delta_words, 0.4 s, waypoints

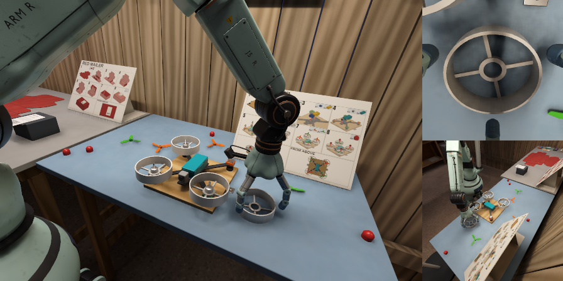R 148 365 406, 1 100 0, 78 0 63, 116, tips 0 -66 147, 57 33 147, -57 33 147. Base. Camera 406, 3 45 90, 100 -7 0

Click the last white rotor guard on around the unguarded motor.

R down 16 tipaway 0 open 1t500500500i500500500m500500500 B500500500
